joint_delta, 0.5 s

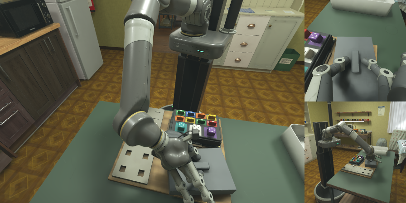R joints 6 68 27 71 -2 74 -54, 626 279 81, -35 62 -71, 87 50 1, 33, tips 0 -29 176, 30 125 156, 0 27 178, -30 125 157. Torso joints 835. Base. Camera 898 282 580, -61 -41 -68, -54 84 -1

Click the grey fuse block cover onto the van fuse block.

R497501500495496506498487t500508500i500500500m500493500r500500500 B500500500
